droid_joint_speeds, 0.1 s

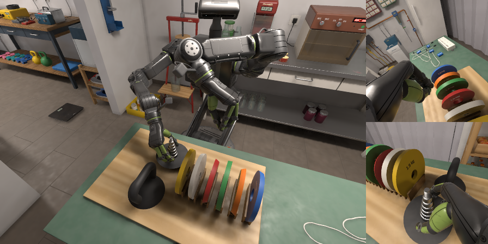R joints 73 14 -69 76 -110 51 -129, 577 109 60, -19 58 -79, 95 31 0, 64, tips 15 7 125, 24 86 126, 6 86 125, -10 40 66, -21 39 59. L joints 129 20 -121 67 -94 115 -47, 564 283 278, 23 19 -96, 19 -97 -14, 0, tips 11 -43 122, 22 -49 125, 4 -52 126, -12 -51 121, -27 -53 109. Torso joints 282. Base. Camera 941 396 637, -62 -41 -67, -54 84 -1

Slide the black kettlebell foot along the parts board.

[0.00, 0.00, -0.01, 0.01, -0.01, 0.00, 0.02, 0.34, 0.000, 0.000, 0.000, 0.000, 0.000, 0.000, 0.000, 0.000, 0.000, 0.000, 0.000, 0.000, 0.000, 0.000, 0.000, 0.00, 0.00, 0.00, 0.00, 0.00, 0.00, 0.00, 1.00, 0.000, 0.000, 0.000, 0.000, 0.000, 0.000, 0.000, 0.000, 0.000, 0.000, 0.000, 0.000, 0.000, 0.000, 0.000, 0.000, 0.000, 0.000, 0.00]
